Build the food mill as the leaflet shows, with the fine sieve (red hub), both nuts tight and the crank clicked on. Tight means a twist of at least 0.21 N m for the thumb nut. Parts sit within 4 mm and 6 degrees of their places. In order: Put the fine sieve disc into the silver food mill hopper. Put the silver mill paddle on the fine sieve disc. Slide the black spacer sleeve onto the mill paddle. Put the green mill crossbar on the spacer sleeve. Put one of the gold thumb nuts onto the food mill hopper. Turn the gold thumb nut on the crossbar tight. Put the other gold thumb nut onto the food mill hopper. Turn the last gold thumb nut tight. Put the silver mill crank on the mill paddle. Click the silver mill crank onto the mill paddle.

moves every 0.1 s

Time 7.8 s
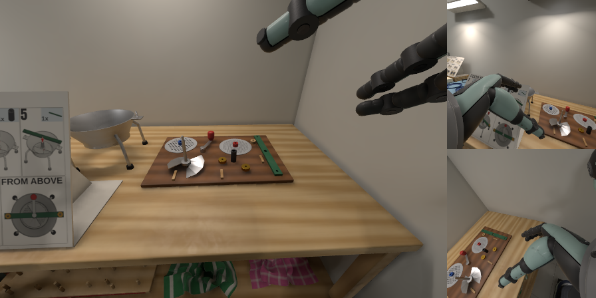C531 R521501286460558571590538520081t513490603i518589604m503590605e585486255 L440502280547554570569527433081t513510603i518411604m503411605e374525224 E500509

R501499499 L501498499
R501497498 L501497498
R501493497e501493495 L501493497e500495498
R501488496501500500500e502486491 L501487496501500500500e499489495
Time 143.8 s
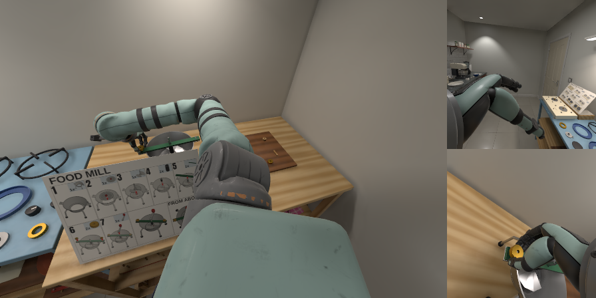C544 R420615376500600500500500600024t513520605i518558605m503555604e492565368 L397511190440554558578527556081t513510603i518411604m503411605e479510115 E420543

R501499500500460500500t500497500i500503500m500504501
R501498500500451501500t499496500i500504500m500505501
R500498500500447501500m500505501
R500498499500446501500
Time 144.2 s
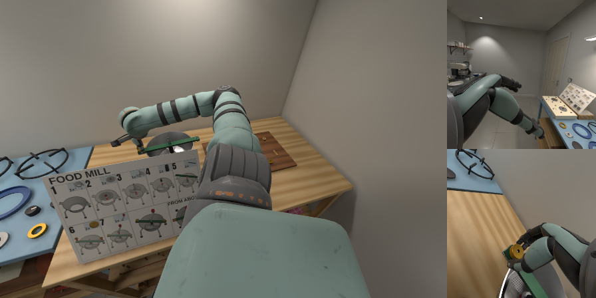C544 R420616377501600500433501574032t513516605i518561605m503561605e506558370 L397511190440554558578527556081t513510603i518411604m503411605e479510115 E420543

R499498498499447501500t500500499
R499497499499448500500e513485499 Le500500499
R499497500500451501500t500501500
R499497501500452502500i499500500
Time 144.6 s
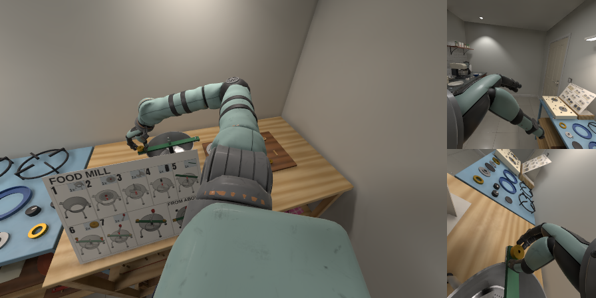C544 R420616376502600501400502507033t513516604i518562605m503562605e512552370 L397511190439554558578527556081t513510603i518411604m503411605e479510115 E420543

R499498501499450501500
R499498499499448501500
R500498497499447501500
R500498496499447500500
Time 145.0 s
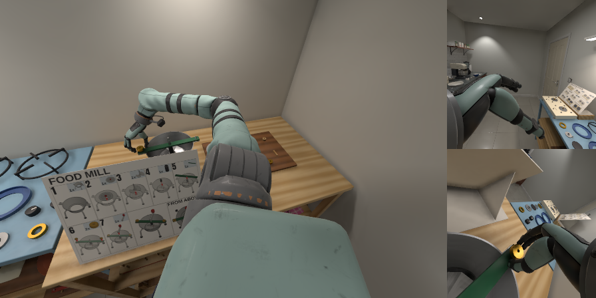C544 R419616376500600501425500434032t513517605i517562605m503562605e505566369 L397511190439554558578527556081t513510603i518411604m503411605e479510115 E420543

R500499496499447499500
R500498497500454500500
R502497498500467500500
R503497498501481499500
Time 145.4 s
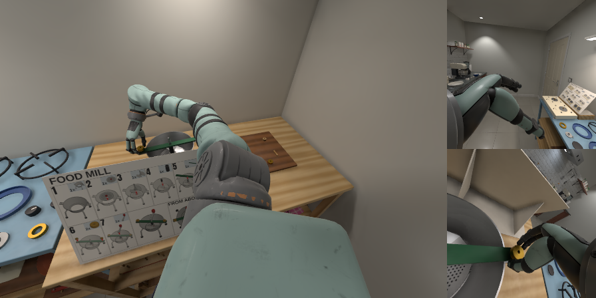C544 R420616376499600500475499403032t513517605i517562605m503562605e488570366 L397511190440555558578527556081t513510603i518411604m503411605e479510115 E420543

R503497499501492499500
R502498499
hold
hold
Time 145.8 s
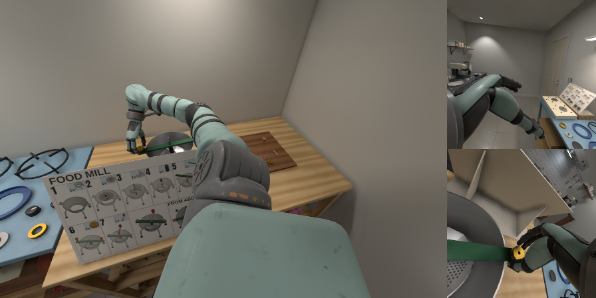C544 R420616376500600500479500402032t513517605i517562605m503562605e485570365 L397511190439554558578527556081t513510603i518411604m503411605e479510115 E420543

Rt500506500i500495500m500495500
R501498499500501500500
R501498499i500495500m500495500
R501498499500501500500t500500499i500495500m500495500
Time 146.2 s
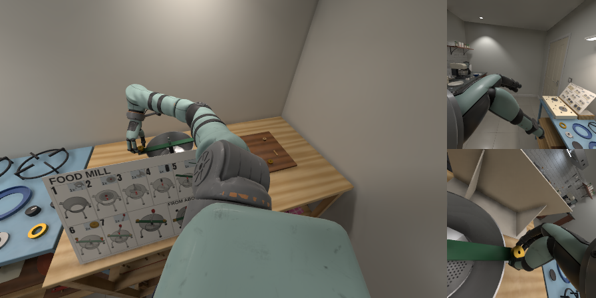C544 R420616376500600500478500403024t513520605i517557605m503556605e486570365 L397511190439554558578527556081t513510603i518411604m503411605e479510115 E420543

R501498498500502500500i500495500m500495500
R501498498500503500500i500499500m500494500
R501498499500507500500t501506499i500498499m500500499
R501498500500514500500t501511499i500496499m500500499
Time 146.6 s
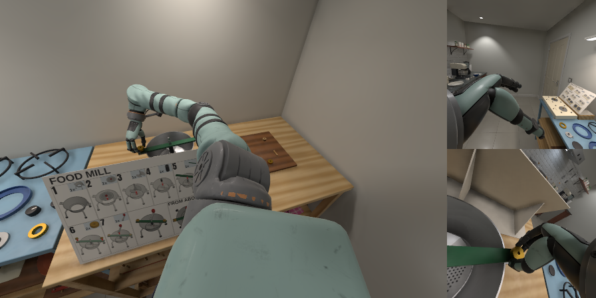C544 R420616376500600500469500405022t512519604i517555605m503554606e488570366 L397511190440554558578527556081t513510603i518411604m503411605e479510115 E420543

R501498500500531500500i500496499
R501498499500547500500m500498499
R501498499500553501500t502510498i500494498
R501498499500554501500i500493498m500497499
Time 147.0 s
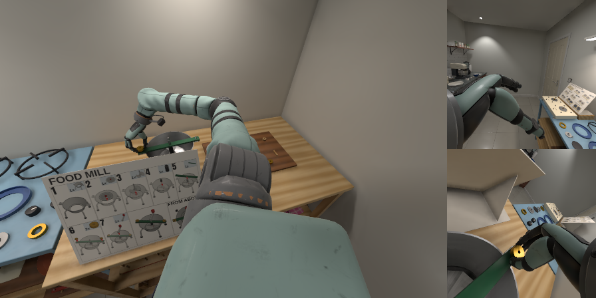C544 R420616376501600500415501447021t512522605i518556605m503555605e504567369 L397511190439554558578527556081t513510603i518411604m503411605e479510115 E420543

R500498499500553500500t503511497i499492497
R499498499500551501500m501496498
R500498498500548501500i499492498
R500498497500546501500
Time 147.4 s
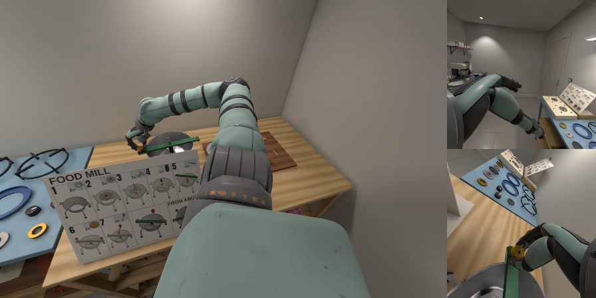C544 R420616376502600500402502519021t512522604i517555605m504555605e512551370 L397511190439554558578527556081t513510603i518411604m503411605e479510115 E420543

R500499498500547500500
R500498499500551501500
R500498499501555501500
R500498499501556500500
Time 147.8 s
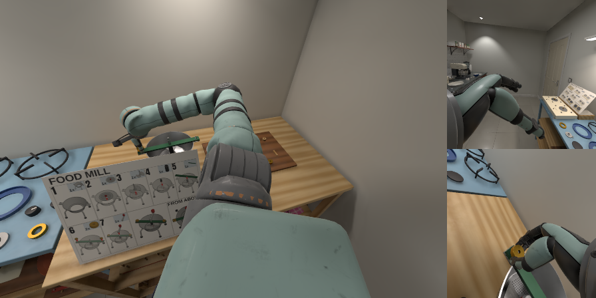C544 R419616376500600499444501583021t512522604i518556605m504555605e507556370 L397511190439554558578527556081t513510603i518411604m503411605e479510115 E420543

R500498500501555499500
R500499500501555499500
R500498499501545499500
R500497499502522499500
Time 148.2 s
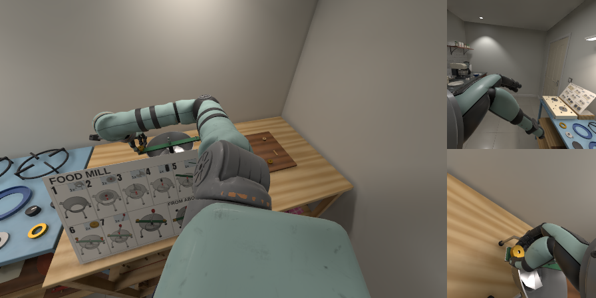C544 R420616376500600500511500599021t512522604i518555605m504555605e491565368 L397511190439555558578527556081t513510603i518411604m503411605e479510115 E420543

R500498499501506499500
hold
hold
Rt502506499i500495499m500498500
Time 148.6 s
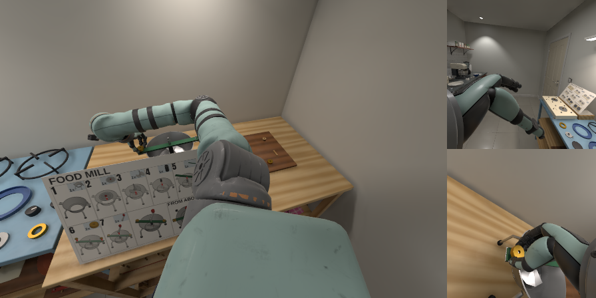C544 R419616376500600500513500599021t512522604i518555605m504555605e489565367 L397511190439554558578527556081t513510603i518411604m503411605e479510115 E420543

R500498499500498500500t500501500i500499500m500499500
R500498499500493500500t500499500i500501500m500501500
R500498499500485500500t500498500i500502500m500502500
R500498499500469500500t500498500i500502500m500502500
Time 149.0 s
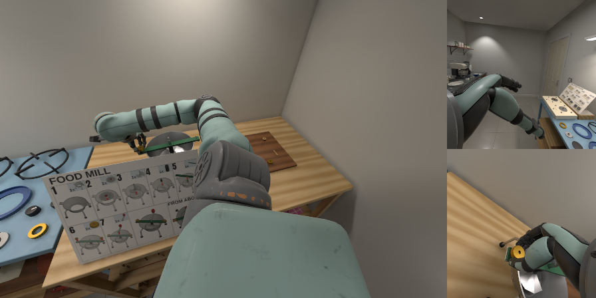C544 R419616376500600500495500600025t512520604i518558606m504557605e492565368 L397511190440554558578527556081t513510603i518411604m503411605e479510115 E420543

R501499499500455500500t500497500i500502500m500503500
R502498498500449501500t500497500i500503500m500504500
R502497498500447501500i500504500
R502497498500446501500
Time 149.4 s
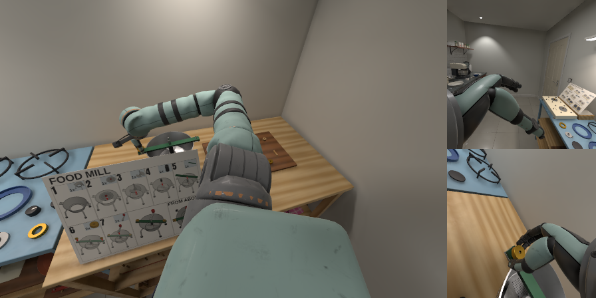C544 R419616376501600500427501568031t512517604i518561606m504561605e507558370 L397511190440554558578527556081t513510603i518411604m503411605e479510115 E420543

R501498498499447501500t501499500
R501498499499450500500
R500497501500453501500e506502500
R500497502500453501500e501525500
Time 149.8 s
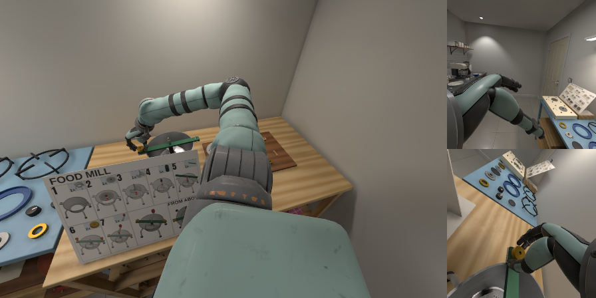C544 R420616376502600501400502500033t513517604i518562606m504562605e512552370 L397511190439554558578527556081t513510603i518411604m503411605e479511115 E420543

R502498501499451501500
R502499500499448501500
R501498499499447500500
R501499498499447500500
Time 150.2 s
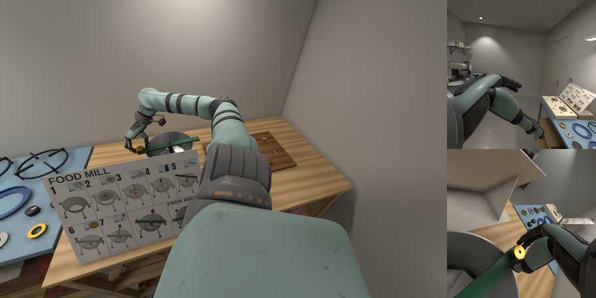C544 R420616376500600500429500430033t513517604i518562606m504562605e504567369 L397511190439554558578527556081t513510603i518411604m503411605e479510115 E420543

R501498498500447500500
R500498498501457499500
R499498499501472499500
R500498499501485499500
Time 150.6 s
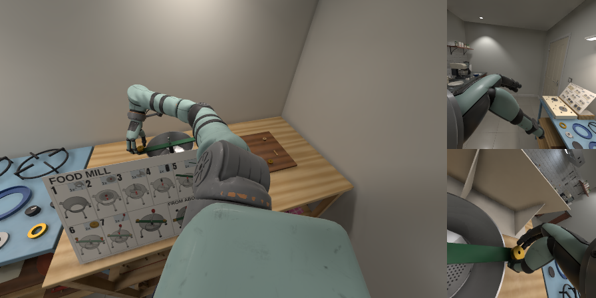C544 R420616376499600499476499403033t513517604i518562606m504562605e488570366 L397511190440555558578527556081t513510603i518411604m503411605e479510115 E420543

hold
hold
hold
Rt500501500i500497500m500499500
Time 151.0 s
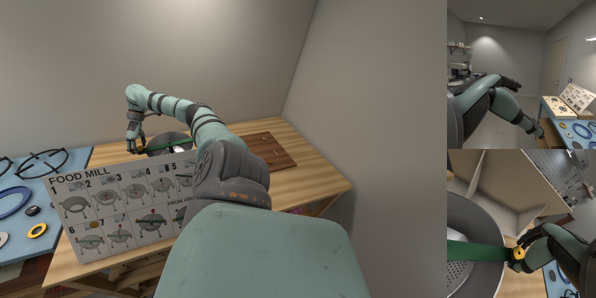C544 R420616376500600500478500402033t513517604i518562606m504562605e485570365 L397511190439554558578527556081t513510603i518411604m503411605e479510115 E420543

Rt500505500i500493500m500495500
R501499499500501500500
R501498499500502500500t500505500i500493500m500495500
R501498499500502500500t500499500i500493500m500495500
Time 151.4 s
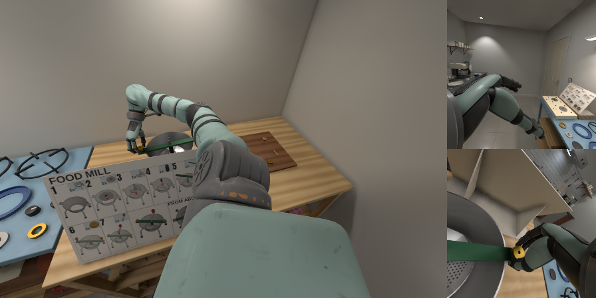C544 R420616376500600500476500403024t513519605i518555606m504556605e486570365 L397511190440554558578527556081t513510603i518411604m503411605e479510115 E420543

R501498499500503500500i500497500m500495500
R501498499500507500500i500498499m500495500
R501498499500514500500t500505499i500494498m500499499
R501499500500531500500t501510499i500492498m500499499
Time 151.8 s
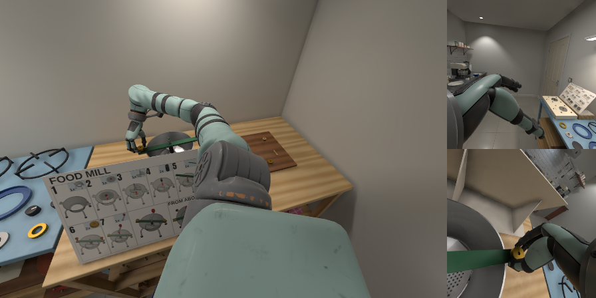C544 R420616375501600500459500409022t512519604i518553606m504554606e490570366 L397511190440554558578527556081t513510603i518411604m503411605e479510115 E420543

R501498501500547500500t501513497i499490497m500497498
R501498501500553500500
R500498501500555501500i499490497m500495498
R500498502501554501500
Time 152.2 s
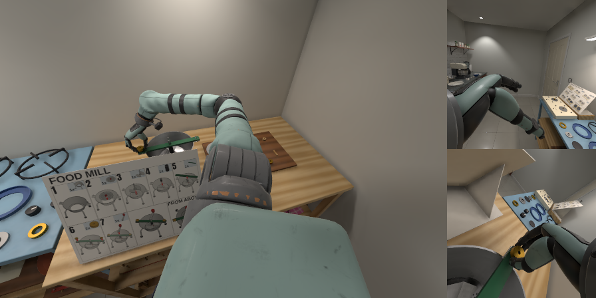C544 R419616376502600500410501456020t512521604i518553606m503554605e508564370 L397511190440554558578527556081t513510603i518411604m503411605e479510115 E420543

R500498501501552501500t501510498
R501498500500550501500
R501499500499548501500
R502499500499550500500
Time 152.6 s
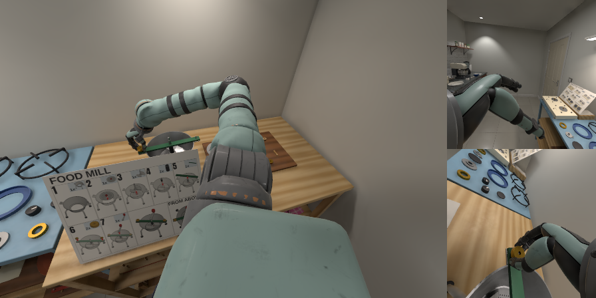C544 R419616376502600499408502539020t512521604i518553606m503554605e512551370 L397511190440555558578527556081t513510603i518411604m503411605e479510115 E420543

R502498501500553501500
R502498501501555501500
R503498501501556500500
R502499500501556499500
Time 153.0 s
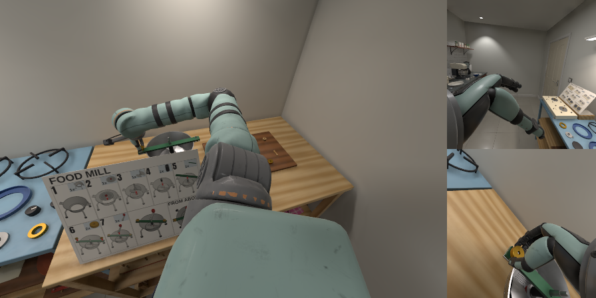C544 R420616377500600498467501594020t513521604i519553606m503554605e503560370 L397511190439555558578527556081t513510603i518411604m503411605e479510115 E420543

R502499500501555499500
R502498499502540499500
R502498499502518499500
hold
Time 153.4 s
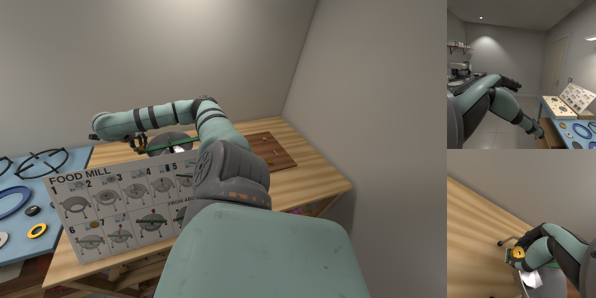C544 R420616377500600500513500599020t512520604i518552606m503553605e491565367 L397511190440555558578527556081t513510603i518411604m503411605e480510115 E420543

hold
Rm500497499
Rt500505499i499495499m500499500
R502498499500499499500t499500500i500501500m500501500
R502498499500493499500t500499500
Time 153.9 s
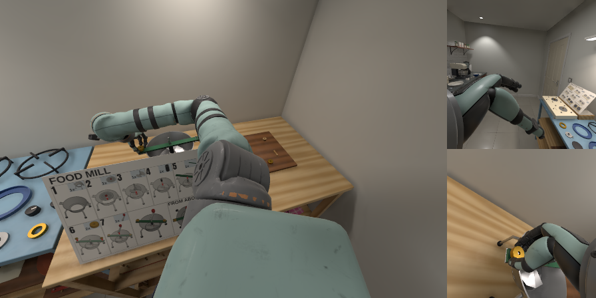C544 R420616377500600500513499599022t512520605i518553606m503554605e490565367 L397511190440554558578527556081t513510603i518411604m503411605e479510115 E420543

R502498499500486500500t500498500i500501500m500501500
R501498499499472501500t500498500i500502500m500502500
R501499499499458500500t500497500i500503500m500504500
R501498499500451500500t500495500i500509499m500506500
